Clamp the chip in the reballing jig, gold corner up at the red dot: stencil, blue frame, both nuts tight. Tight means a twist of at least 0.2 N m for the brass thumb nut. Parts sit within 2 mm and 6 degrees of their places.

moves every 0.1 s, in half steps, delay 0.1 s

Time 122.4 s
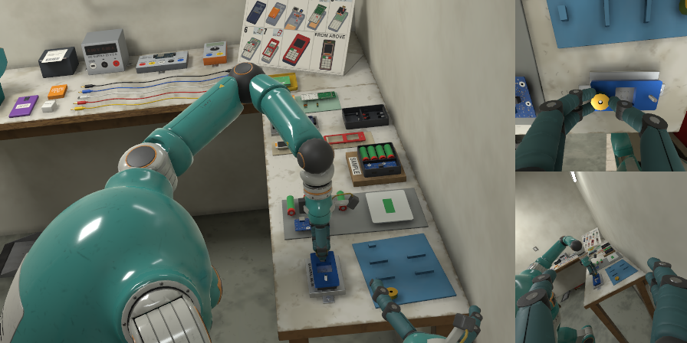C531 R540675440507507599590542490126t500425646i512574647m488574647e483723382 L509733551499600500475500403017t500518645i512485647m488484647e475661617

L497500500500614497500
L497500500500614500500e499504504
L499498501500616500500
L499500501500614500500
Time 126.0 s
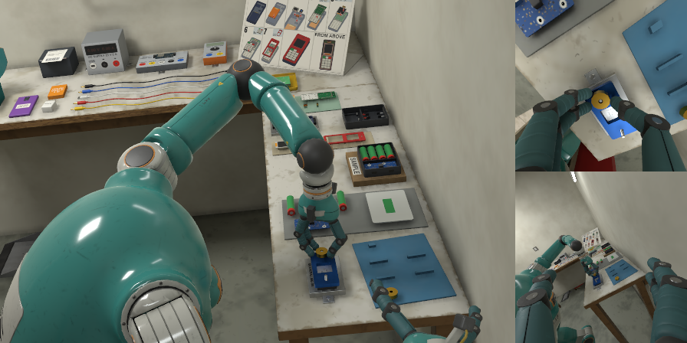C531 R540675440507507599590542490126t500425646i512574647m488574647e483723382 L509733551500600500591500459025t500522646i512479646m488479647e475658616

L501500501500386503500
L501500501499386501500e497488497
L499498501500386500500
L499498501501386501500
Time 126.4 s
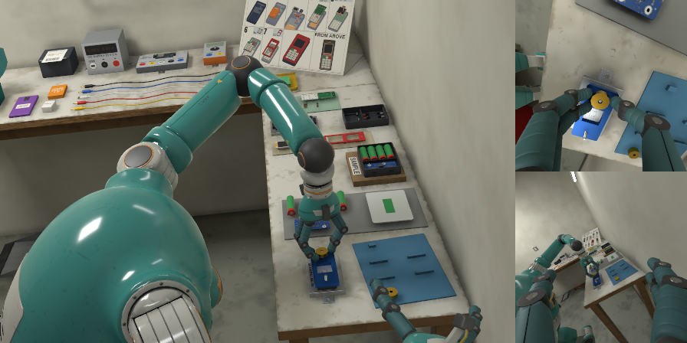C531 R540675440507507599590542491126t500425646i512574647m488574647e483723382 L509733551500600500591500542025t500522646i512479646m488479647e475656616

L500500500500386503500
L500500500500386503500e500488494
L497500500501386501500
L499500499501394501500
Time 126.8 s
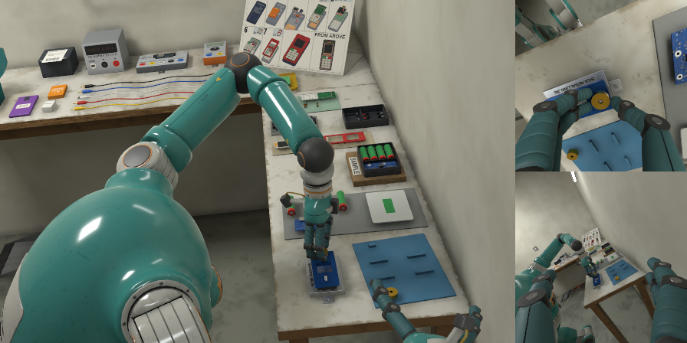C531 R540675440507507599590542491126t500425646i512574647m488574647e483723382 L509733552499600500528500596025t500522646i512479646m488479647e474653615

L500502500500434500500
L501500501500476500500
hold
hold
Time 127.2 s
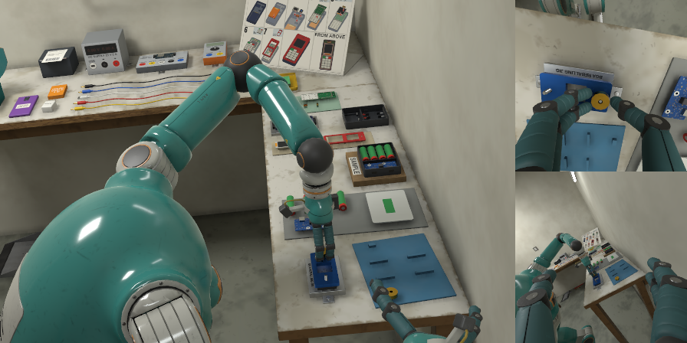C531 R540675440507507599590542490126t500425646i512574647m488574647e483723382 L509733552499600500487500599025t500522646i512479646m488479647e474652615

L499500499500502500500t500495500i500504500m500506499
L500500500500504500500e500494497
L500500500500504500500t500497500i500504500m500506499
L501500499500506500500t500501499i500505500m500501500
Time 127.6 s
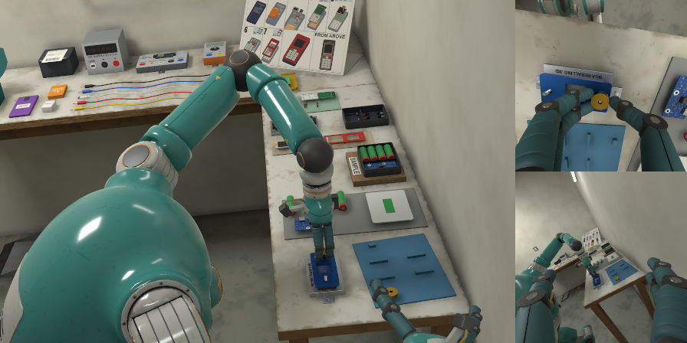C531 R540675440507507599590542491126t500425646i512574647m488574647e483723382 L509733552500600500489500599020t500520646i512482647m488483647e474651614

L500500500500518500500t500496498i500501499m500502499
L500500500500536500500t500491497i500503499m500504499
L500500500499568499500t500489497i500503498m500505498
L501500499499598499500t500492498e500506503
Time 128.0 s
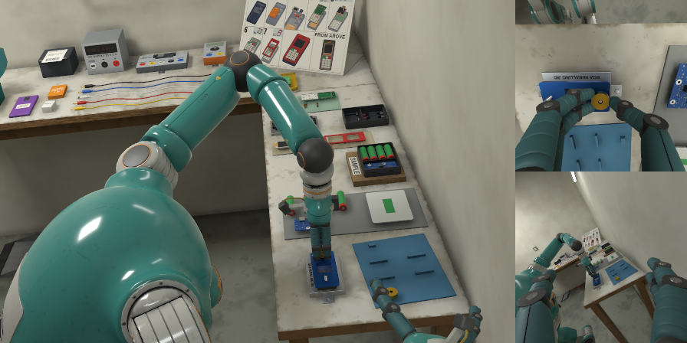C531 R540675440507507599590542490126t500425646i512574647m488574647e483723382 L509733552499600500510500599018t500519645i512483646m488484646e474652615

L501500499499612499500i500504499
L500500497500614497500t500493498i500505499m500505499
L500500497500614497500t500491497m500506498
L500500497500614500500i500505498e504506498
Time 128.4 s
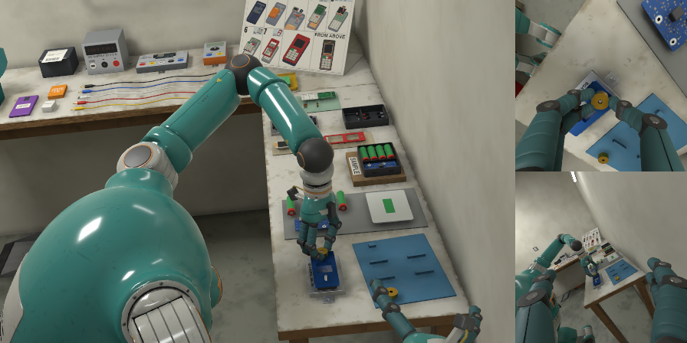C531 R540675440507507599590542491126t500425646i512574647m488574647e483723382 L509733552500600500580500560017t500518646i512483646m488484646e474655616

L500500497500614500500
L499500499499614499500
L499500499499616499500
L499500499499616499500e500506503
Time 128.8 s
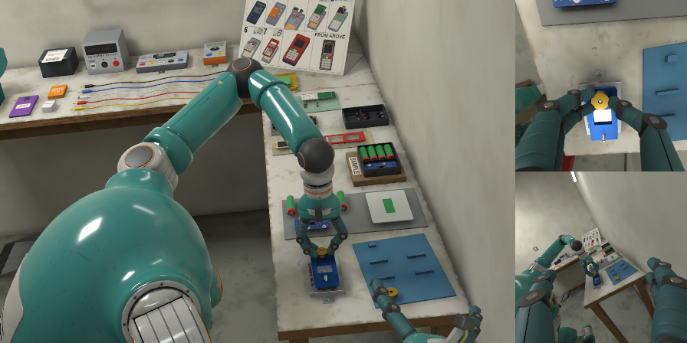C531 R540675440507507599590542490126t500425646i512574647m488574647e483723382 L509733551500600500598500479017t500518646i512483646m488484646e475657616

L499500499500614497500
L499500499500614497500
L499500499500614500500e503506500
L499498499500614500500
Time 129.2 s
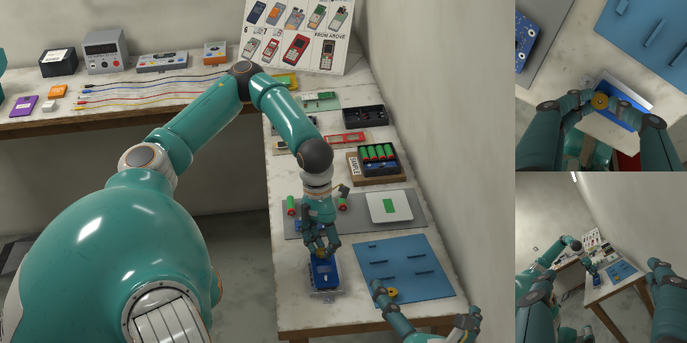C531 R540675440507507599590542490126t500425646i512574647m488574647e483723382 L509733551500600500547500412017t500518645i512483646m488484646e475659617

L497498500499614499500
L497500500499614499500
L499500501500614497500e499508504
L499500501499614499500
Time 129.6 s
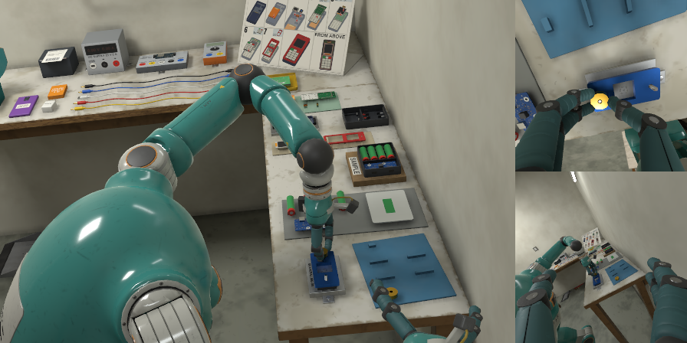C531 R540675440507507599590542490126t500425646i512574647m488574647e483723382 L509733551500600500465500406017t500518645i512483646m488484646e475661617

L499498501500614500500t500493497i500504499m500505498e500502500
L499500501500614500500
L499500501499614499500
L500498503499614499500e497508506
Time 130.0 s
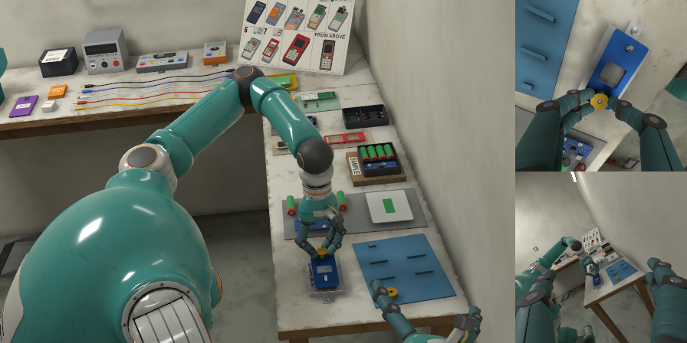C531 R540675440507507599590542491126t500425646i512574647m488574647e483723382 L509733551499600500403499476017t500518645i512483646m488484646e475664618

L501500501499616499500
L501500501500614497500e500502500
L500498500499614499500t500494498m500505499
L500498500500606500500
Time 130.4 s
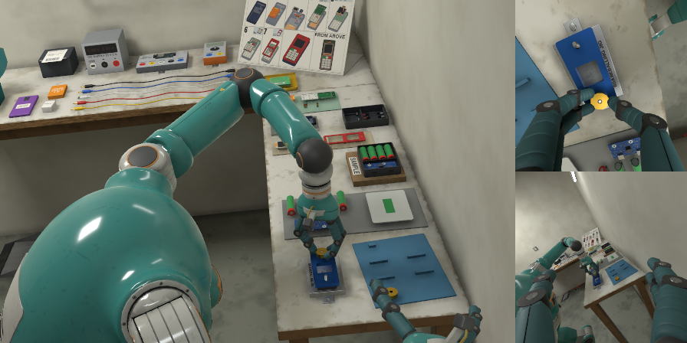C531 R540675440507507599590542490126t500425646i512574647m488574647e483723382 L509733551500600500413500548017t500518645i512483646m488484646e475664618

L500500500500566500500
L500500500500524500500m500506498
Lt500493498
hold
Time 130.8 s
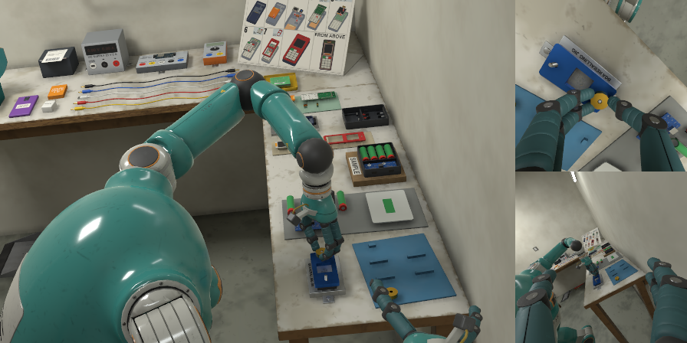C531 R540675440507507599590542491126t500425646i512574647m488574647e483723382 L509733552499600500439499579017t500518645i512483646m488484646e475666619

Lt500495499i500504499m500504499
L500498500500498500500t500498500i500501500m500501500
L500500500500494500500t500501500i500499500m500499500
L500500500500480500500t500502500i500498500m500498500
L499500499500462500500t500502500i500497500m500498500
L499500499500430500500i500498500m500498500e497488500
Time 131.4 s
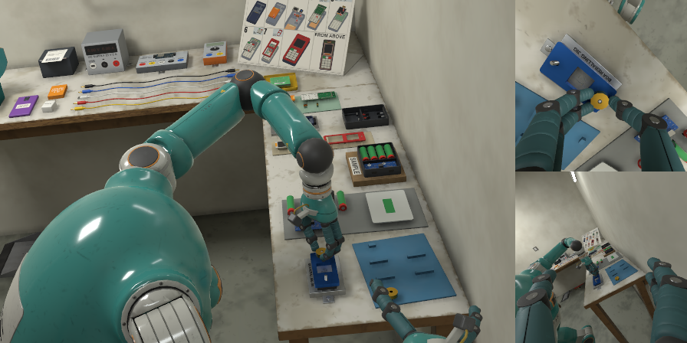C531 R540675440507507599590542491126t500425646i512574647m488574647e483723382 L509733552499600500433499574020t500519646i512481646m488482647e475666619

L500500500500402500500t500501500
L501498499501390501500i500501500
L499500499501386501500e503492494
L499500499500386500500i500501500m500499500
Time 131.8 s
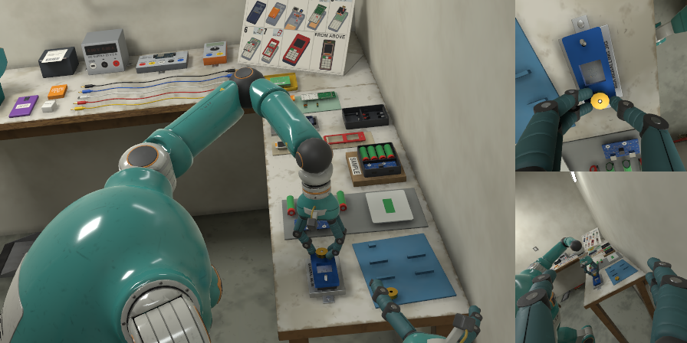C531 R540675440507507599590542490126t500425646i512574647m488574647e483723382 L509733551500600500400499508023t500521646i512480646m488481647e476664618

L501500499500386500500i500499500
L501500499500386503500i500499500e500488497
L501500499500386503500
L501500499500386500500
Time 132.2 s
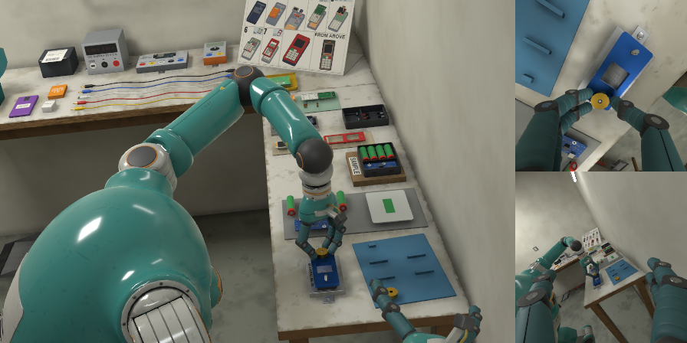C531 R540675440507507599590542490126t500425646i512574647m488574647e483723382 L509733551499600500429499430024t500521646i512480646m488480647e475662617

L500500500500386500500t500501500e497492500
L501500501501386501500
L503500500501386501500e500488497
L500500500501386501500
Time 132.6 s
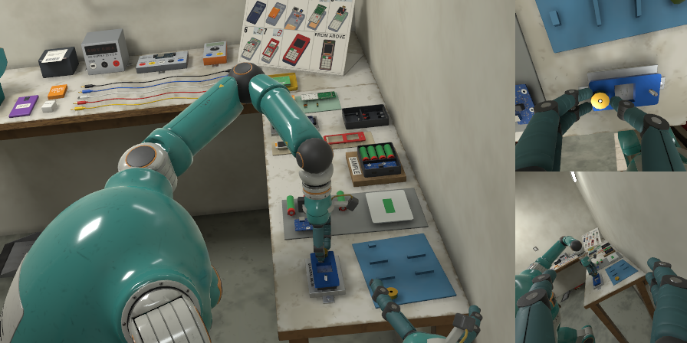C531 R540675440507507599590542491126t500425646i512574647m488574647e483723382 L509733551500600500496500400025t500521646i512480647m488480647e475661617

L500498500501386501500
L500500500500386503500e500486494
L501500501500386500500
L501500501500386500500
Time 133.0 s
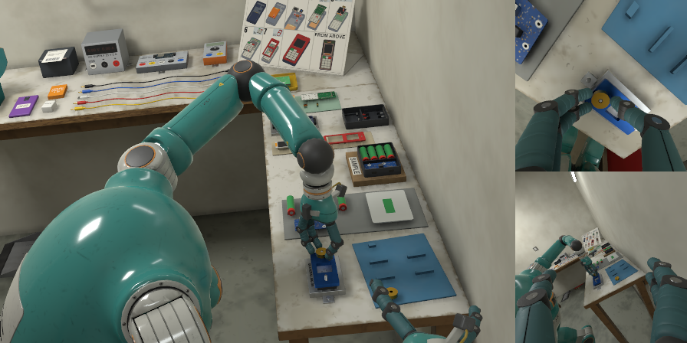C531 R540675440507507599590542490126t500425646i512574647m488574647e483723382 L509733551499600500580501440025t500522646i512480647m488480647e475657616

L501500501501386501500
L501500501501386501500e500486494
L500500500501386501500
L499500501499386501500
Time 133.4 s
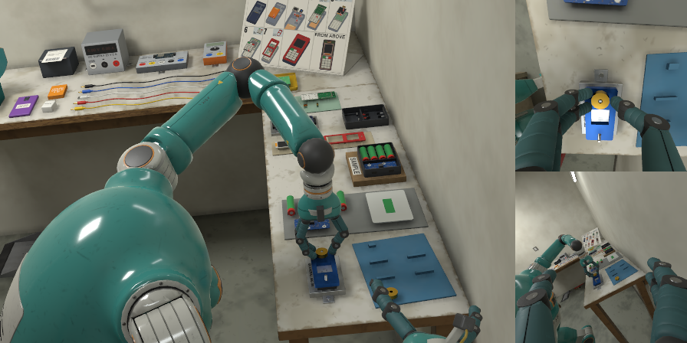C531 R540675440507507599590542490126t500425646i512574647m488574647e483723382 L509733551500600501599500511025t500522646i512480647m488480647e475656616

L499500501499386501500
L499500501501386501500e498486496
L499500499501386501500
L499500499501386501500
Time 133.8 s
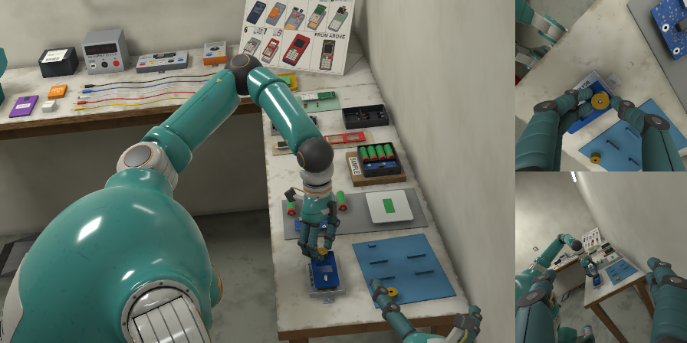C531 R540675440507507599590542491126t500425646i512574647m488574647e483723382 L509733552500600500548500588025t500522646i512480647m488480647e474653615

L500500500500394503500e498488496
L500500500499434501500
L500498500500476500500
hold
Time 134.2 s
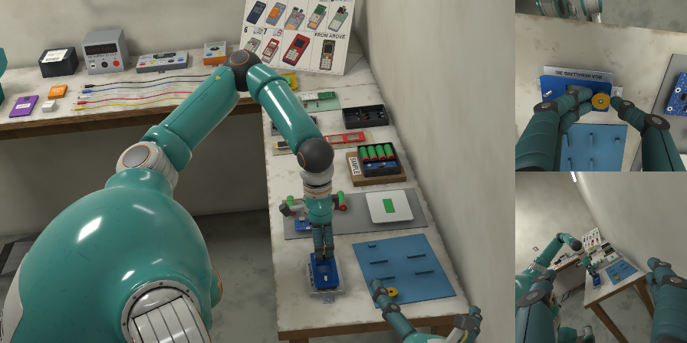C531 R540675440507507599590542491126t500425646i512574647m488574647e483723382 L509733551499600500490500599025t500522646i512480647m488480647e474652614

hold
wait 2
L500502500
hold
L500502500
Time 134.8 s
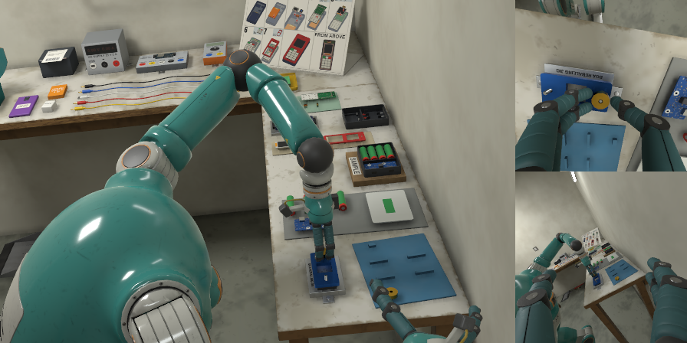C531 R540675440507507599590542491126t500425646i512574647m488574647e483723382 L509733552499600500488500599025t500522646i512480647m488480647e474652614

hold
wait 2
L500500500500502500500t500494500i500505500m500506500
hold
L500500500500504500500t500496499
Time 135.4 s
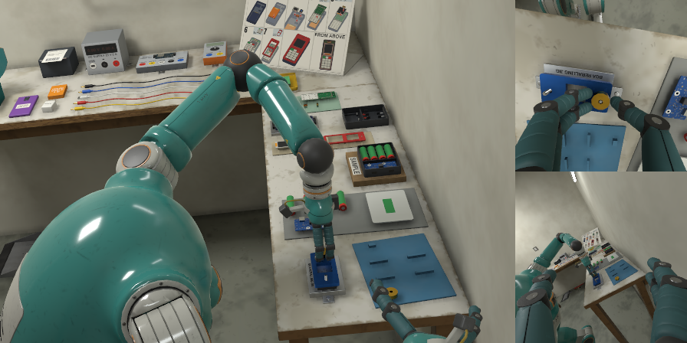C531 R540675440507507599590542490126t500425646i512574647m488574647e483723382 L509733552499600500489500599024t500521646i512480647m488480647e474652614

L500500500500508500500i500501500m500501500
L500500500500518500500t500487495i500507497m500508497
L500500500499534499500t500478490i500515494m500516493
L500500500499566499500t500471486i500521491m500521490
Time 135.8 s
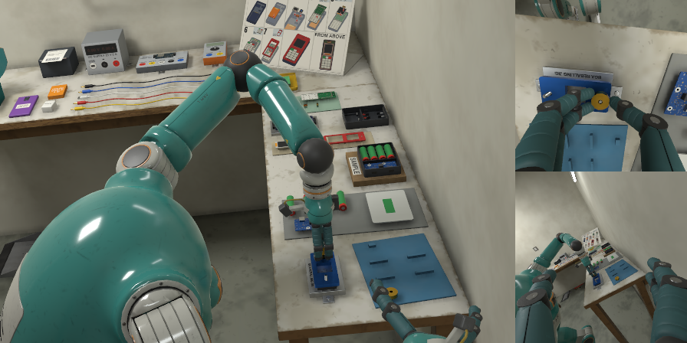C531 R540675440507507599590542490126t500425646i512574647m488574647e483723382 L509733552499600500496500600019t500519646i512483647m488483647e474652614

L501500499500592497500t500473487e501506501
L501500499500604497500i500519492
L500498497500608500500
L500500497500608500500e504506498
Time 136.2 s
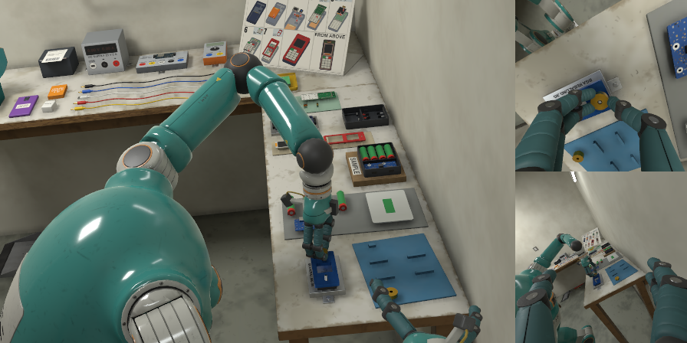C531 R540675440507507599590542491126t500425646i512574647m488574647e483723382 L509734552500600500555500584015t500517645i512485646m488485646e474654615

L500500497499606499500
L500498497499606499500
L499500499499608499500
L499500499500608497500e500508503
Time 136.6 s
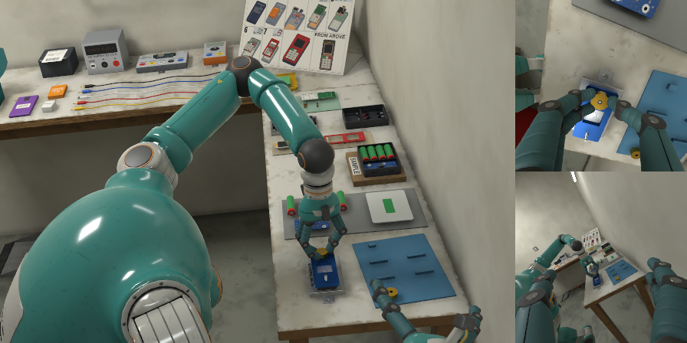C531 R540675440507507599590542490126t500425646i512574647m488574647e483723382 L509734551499600500600501509015t500517645i512485646m488485646e475657616

L499500499500608497500
L499500499500608500500
L499500499500606500500e501504501
L497500500499606499500
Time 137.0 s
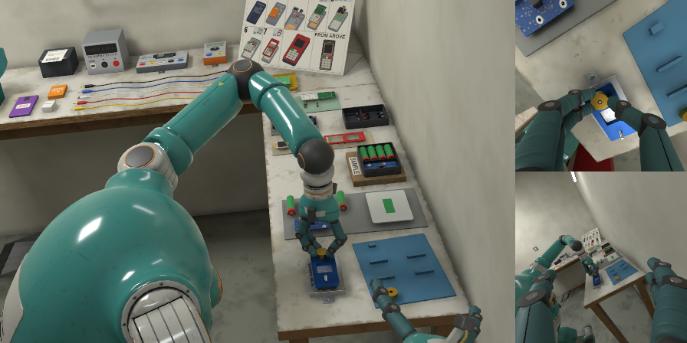C531 R540675440507507599590542490126t500425646i512574647m488574647e483723382 L509734551499600500575501434015t500517645i512485646m488485646e475659616

L497500500499608499500
L497500500499608499500
L497500500500606497500e500504500
L497500500500606497500
